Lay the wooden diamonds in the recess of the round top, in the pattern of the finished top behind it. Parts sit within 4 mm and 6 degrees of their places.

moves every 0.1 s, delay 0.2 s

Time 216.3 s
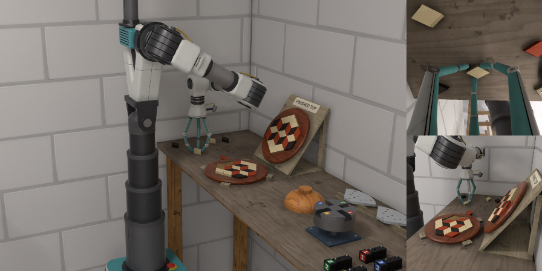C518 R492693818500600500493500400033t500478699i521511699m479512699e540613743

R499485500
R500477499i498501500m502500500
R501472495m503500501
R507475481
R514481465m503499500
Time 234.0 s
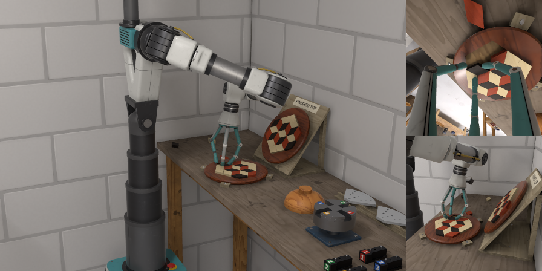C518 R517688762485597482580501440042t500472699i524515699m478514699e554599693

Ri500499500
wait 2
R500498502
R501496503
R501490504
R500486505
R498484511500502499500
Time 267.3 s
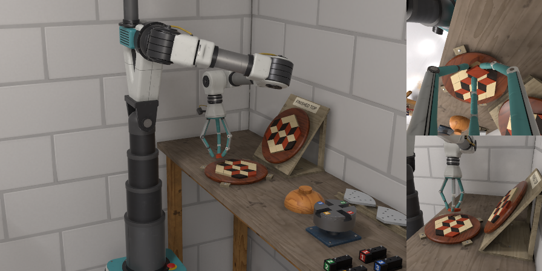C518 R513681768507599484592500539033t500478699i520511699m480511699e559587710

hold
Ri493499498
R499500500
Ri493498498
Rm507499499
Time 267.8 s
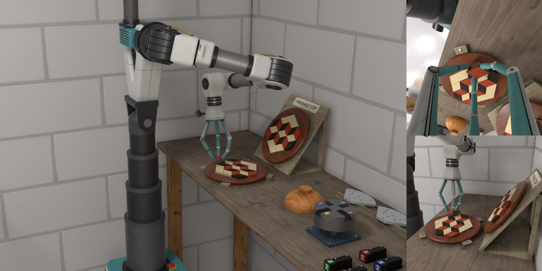C518 R513683767507598484591500542033t500478699i520512700m480511699e558588711

hold
hold
R498502501
R498505501501499501500
R498508501m508499498
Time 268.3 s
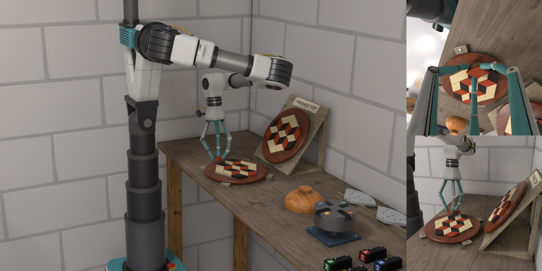C518 R513683767507598484591500542033t500478699i520511699m480511700e558588710

R499509500
R500508500500500500500
R501506500
R501504500
R500503500
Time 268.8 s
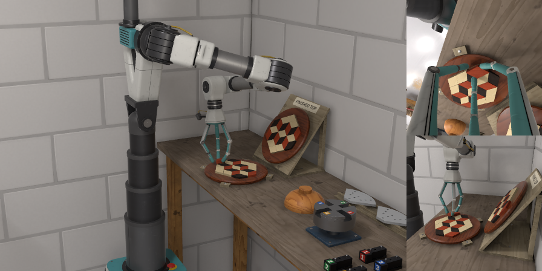C518 R513687767507599485590501543033t500478699i520511699m480511700e558590710

Rm508499498
hold
hold
Rt500497500i495501499m506501498
Rt500495500i498502499m503502498
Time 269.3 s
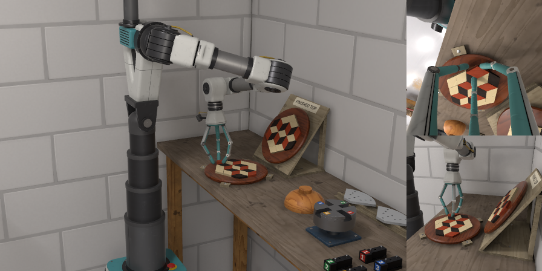C518 R513688767507599485590500543032t500478699i520511699m480511700e558590710

Rt500495500i499503499m502503498
Ri499502499m501502499
R499498501i499501499m500501500
R499493501i500501499m500501500
R499489500m499501500
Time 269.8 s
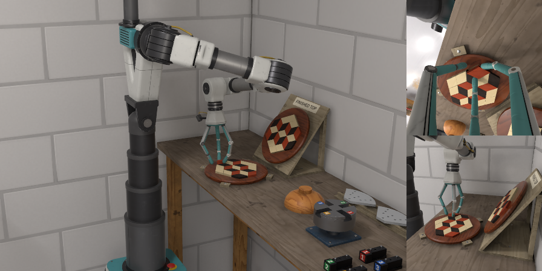C518 R513688767507599485590501543039t500472699i521514699m480514698e558590710

R499489500i501500500m499500500
R499492500i501500501m498500501
Ri502499501m498499501
Rm498499501
hold
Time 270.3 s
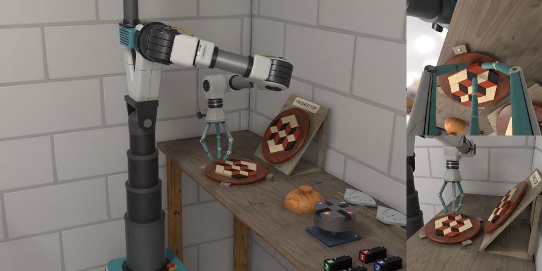C518 R513685767507599485590500543041t500472699i523515699m478515699e558589709

hold
R498496501501502499500
R498494500501504498500
R499493500503508496500
R499494499504512494500
R500495498506516492500
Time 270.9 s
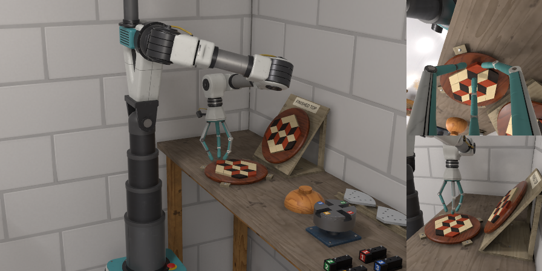C518 R513684767507599486592499540043t500472699i524514699m476514700e558588709

R500495498507519491500
R501495498508520490500
R501495498508521489500
R501496498508521489500
R501496498508520490500
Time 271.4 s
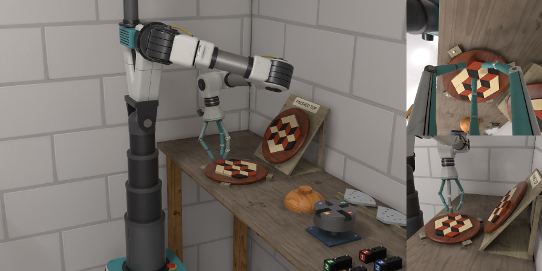C518 R514682767516598492597486517043t500472699i524514699m476514700e558589707

R500497499507517491500
R500498499505514493500
R500500499504510495500
R500503499502506497500
R500506500
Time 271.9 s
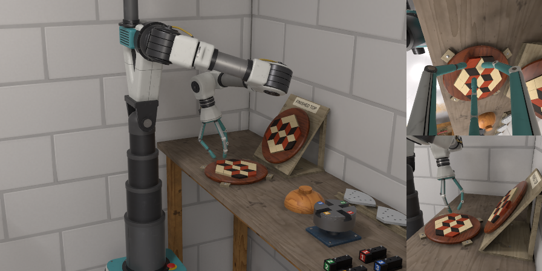C518 R516681766526596496596473491043t500472699i524514699m476514700e557592707

R501507500
R501506500
R502505500
R502504500
R502503500
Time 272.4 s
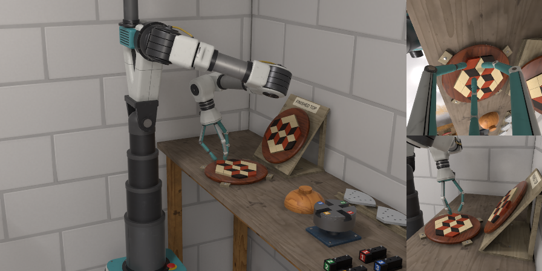C518 R517683766528596496595472487043t500472699i524514699m476514700e557594707

R502503500
R502502500
R501498500
R501493500
R500492500
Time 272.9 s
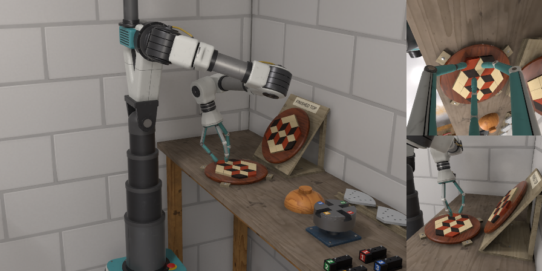C518 R518685766528596496595472487043t500472699i524514699m476514700e557594706

hold
hold
R499498501
hold
hold
hold
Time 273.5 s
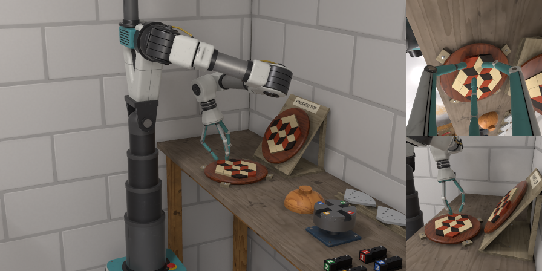C518 R518683766528596496595472487043t500472699i524514699m476514700e557593705

R495496498500498500500
R493494495500496500500
R492496494500495500500
R494500496
R497504498
R500506500
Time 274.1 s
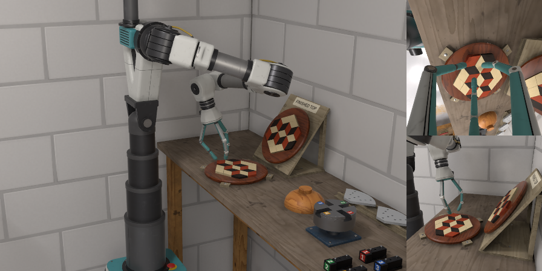C518 R517682764528596497596472491043t500472699i524514699m476514700e557593705

R501506500
R502504500
R502503500
R502502500
R502502500
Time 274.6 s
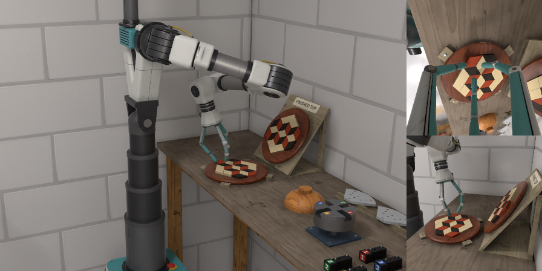C518 R517684764528596498596472492043t500472699i524514699m476514700e557593704

R502501500
R501497500
R501494500
R500493500t500501500
R499494501
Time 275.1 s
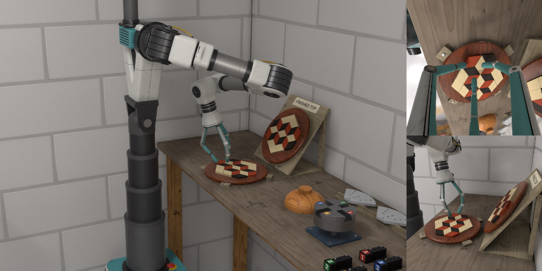C518 R518684764528596498596472492043t500471699i524514699m476514700e557593703

hold
hold
hold
R495495501
R492493501
R492495502
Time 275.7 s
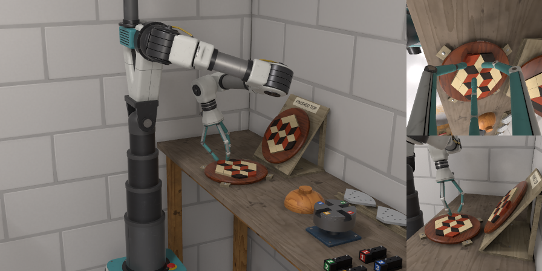C518 R518683764528596498596472492042t500472699i524514699m476514700e557592703

R495500502
R498505501
R500507500
R501506500
R501504500
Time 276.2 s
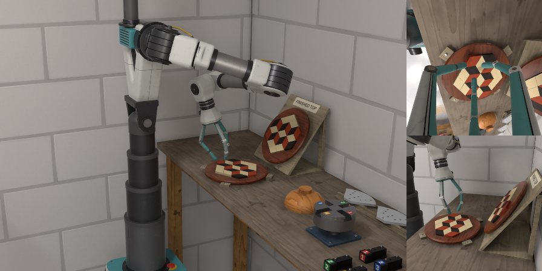C518 R517682764528596498596472492042t500472699i524514699m476514700e557593705

R502503500
R502503500
R502502500
R502501500
R501497500
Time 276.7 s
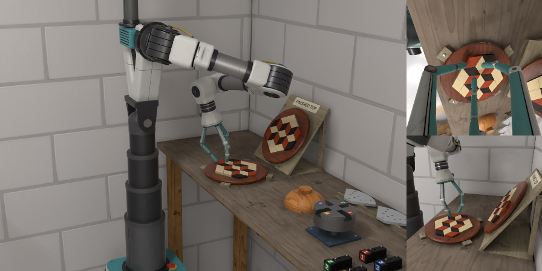C518 R518684764528596498596472492042t500472699i524514699m476514700e557593704

R500493500
R499492501
R499493501
hold
hold
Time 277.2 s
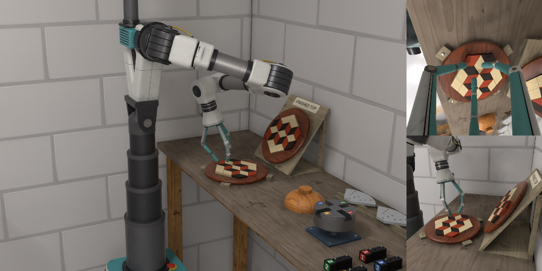C518 R519684764528596498596472492042t500472699i524514699m476514700e557592703

hold
hold
R500489500500499505500
R501479500501499510500
R502471500501500514500
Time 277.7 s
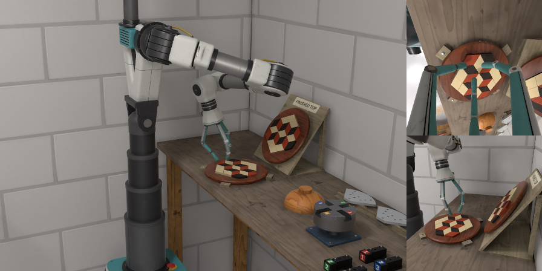C518 R519683764528596498596472492042t500472699i524514699m476514700e557592703

R502469500501500516500
R503468501502500517500
R502468501502500516500
R501474501501500512500
R500482501
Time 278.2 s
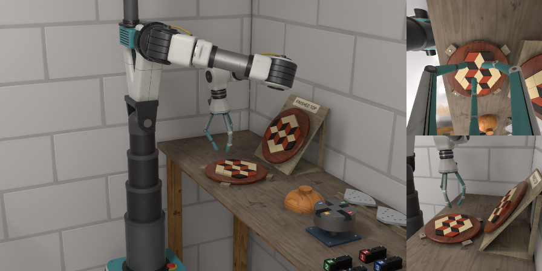C518 R519672764508600499599492492042t500472699i524514699m476514700e558584692

R499490501
hold
hold
hold
hold
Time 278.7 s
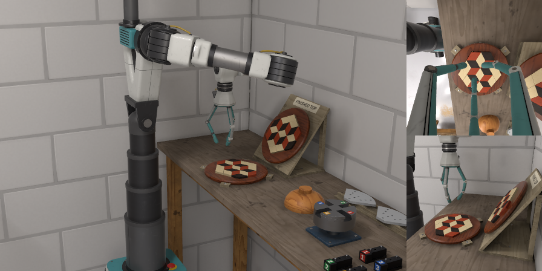C518 R518666764500600500600500492042t500472699i524514699m476514700e558581686

hold
hold
hold
hold
hold
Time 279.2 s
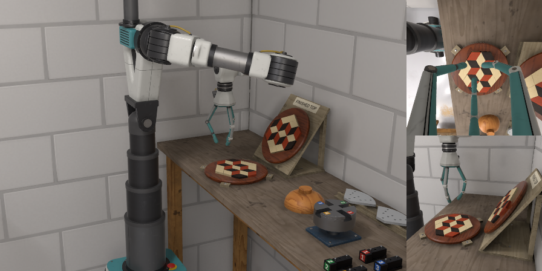C518 R518666764500600500600500492042t500472699i524514699m476514700e558581686

hold
hold
hold
hold
hold
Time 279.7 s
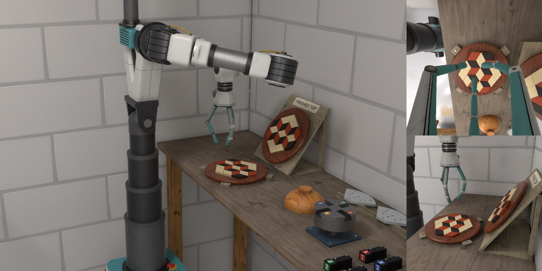C518 R518666764500600500600500492042t500472699i524514699m476514700e558581686

done
